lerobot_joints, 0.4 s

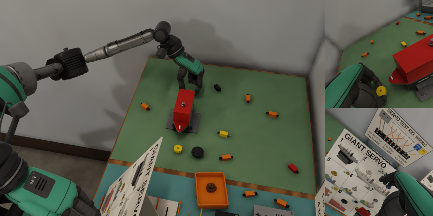R joints 121 38 -54 114 -102 115 -114, 486 -104 1053, 0 0 -100, 100 0 0, 96, tips 15 -12 123, 21 106 124, 4 106 125, -13 107 122, -28 104 102. L joints 57 61 -7 76 73 -78 -3, 619 499 826, 1 -21 -98, -100 -2 0, 10, tips 15 -28 124, 16 -64 126, 7 -43 65, -10 -41 58, -22 -41 53. Torso joints 97. Base. Camera 727 -358 1645, -16 67 -72, 98 22 -1
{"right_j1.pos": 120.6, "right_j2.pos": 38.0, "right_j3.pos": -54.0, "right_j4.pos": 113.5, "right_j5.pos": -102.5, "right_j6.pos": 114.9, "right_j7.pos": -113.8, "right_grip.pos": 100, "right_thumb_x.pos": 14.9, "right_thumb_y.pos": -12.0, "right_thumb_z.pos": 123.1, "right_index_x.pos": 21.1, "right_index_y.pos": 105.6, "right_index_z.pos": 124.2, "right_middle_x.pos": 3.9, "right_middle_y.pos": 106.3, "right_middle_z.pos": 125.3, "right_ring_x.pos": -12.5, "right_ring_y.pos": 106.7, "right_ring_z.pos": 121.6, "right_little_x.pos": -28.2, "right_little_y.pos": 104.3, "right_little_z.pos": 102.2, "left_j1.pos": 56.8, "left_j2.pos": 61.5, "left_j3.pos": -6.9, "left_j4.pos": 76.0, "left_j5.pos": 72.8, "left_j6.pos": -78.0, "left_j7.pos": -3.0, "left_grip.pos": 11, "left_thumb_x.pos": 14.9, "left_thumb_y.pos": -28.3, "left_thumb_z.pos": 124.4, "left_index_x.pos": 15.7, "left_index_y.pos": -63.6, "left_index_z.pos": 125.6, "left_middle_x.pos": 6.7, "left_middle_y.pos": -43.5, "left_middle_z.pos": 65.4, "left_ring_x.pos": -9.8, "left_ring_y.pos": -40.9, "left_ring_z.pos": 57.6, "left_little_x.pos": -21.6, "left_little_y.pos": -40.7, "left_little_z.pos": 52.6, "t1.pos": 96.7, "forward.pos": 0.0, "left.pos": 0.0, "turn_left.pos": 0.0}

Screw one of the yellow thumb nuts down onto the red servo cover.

{"right_j1.pos": 120.6, "right_j2.pos": 38.0, "right_j3.pos": -54.0, "right_j4.pos": 113.5, "right_j5.pos": -102.5, "right_j6.pos": 114.9, "right_j7.pos": -113.8, "right_grip.pos": 100, "right_thumb_x.pos": 14.9, "right_thumb_y.pos": -12.0, "right_thumb_z.pos": 123.1, "right_index_x.pos": 21.1, "right_index_y.pos": 105.6, "right_index_z.pos": 124.3, "right_middle_x.pos": 3.9, "right_middle_y.pos": 106.3, "right_middle_z.pos": 125.3, "right_ring_x.pos": -12.6, "right_ring_y.pos": 106.7, "right_ring_z.pos": 121.6, "right_little_x.pos": -28.2, "right_little_y.pos": 104.3, "right_little_z.pos": 102.2, "left_j1.pos": 66.9, "left_j2.pos": 60.8, "left_j3.pos": -9.9, "left_j4.pos": 79.1, "left_j5.pos": 70.8, "left_j6.pos": -85.9, "left_j7.pos": 2.9, "left_grip.pos": 0, "left_thumb_x.pos": 15.1, "left_thumb_y.pos": -37.9, "left_thumb_z.pos": 122.3, "left_index_x.pos": 16.9, "left_index_y.pos": -54.7, "left_index_z.pos": 123.2, "left_middle_x.pos": 6.7, "left_middle_y.pos": -44.9, "left_middle_z.pos": 63.2, "left_ring_x.pos": -10.2, "left_ring_y.pos": -42.7, "left_ring_z.pos": 55.6, "left_little_x.pos": -21.6, "left_little_y.pos": -41.7, "left_little_z.pos": 51.0, "t1.pos": 96.7, "forward.pos": 0.0, "left.pos": 0.0, "turn_left.pos": 0.0}
